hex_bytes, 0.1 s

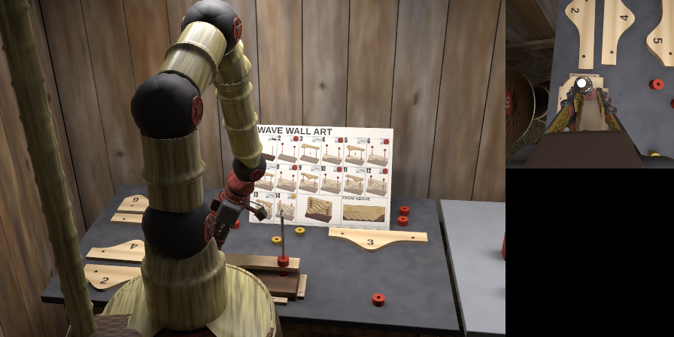R -154 926 1301, -42 91 3, 8 1 100, 27. Camera 1015, -2 47 88, 100 4 0

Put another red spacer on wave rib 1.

800800800800800800A72
